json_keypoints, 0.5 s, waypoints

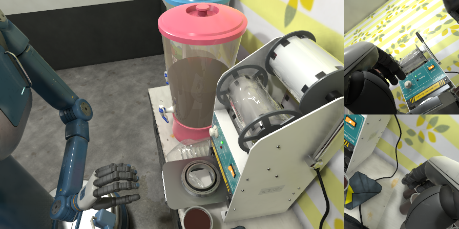R 579 -568 310, 0 0 -100, 100 0 0, 136, tips 21 -15 175, 30 148 177, 6 149 178, -18 150 173, -40 147 146. L 460 -250 131, 99 -7 -11, -11 1 -99, 75, tips 21 -18 177, 30 -114 178, 6 -115 178, -18 -115 173, -39 -118 155. Camera 538 -604 817, 13 69 -71, 97 -22 -4
{"right": {"points": [579.7, -568.7, 430.3, 501.3, -568.4, 310.4, 657.6, -568.5, 310.1], "thumb": [21.2, -15.5, 175.3], "index": [29.9, 148.4, 177.0], "middle": [5.6, 149.1, 178.0], "ring": [-17.8, 149.7, 172.7], "little": [-39.9, 147.0, 145.9]}, "left": {"points": [341.3, -241.5, 144.3, 455.1, -249.1, 83.8, 465.6, -250.2, 178.2], "thumb": [21.2, -18.2, 176.5], "index": [29.8, -114.3, 177.9], "middle": [5.8, -114.6, 177.8], "ring": [-17.6, -115.0, 172.9], "little": [-38.9, -117.9, 155.1]}}

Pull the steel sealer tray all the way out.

{"done": true}
